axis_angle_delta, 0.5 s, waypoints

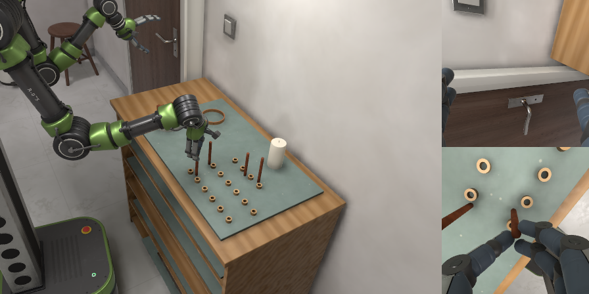R 575 -270 976, 0 0 -100, -69 -72 0, 1, tips 0 -10 146, 12 12 147, -12 5 146. L 576 326 1161, 91 19 -38, -37 -8 -93, 126, tips 0 75 145, 12 -74 147, -12 -74 147. Base. Camera 229 -1209 1825, 33 70 -63, 92 -37 6

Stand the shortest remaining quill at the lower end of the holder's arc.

right position: 0.6 7.7 3.9; rotation: -0.08 0.00 1.00 13.2; gripper: 0.0; thumb: 0.0 0.3 -0.1; index: 0.0 -0.4 -0.1; middle: 0.0 0.0 0.0
left position: 0.0 0.0 0.0; rotation: -1.00 -0.01 0.01 0.1
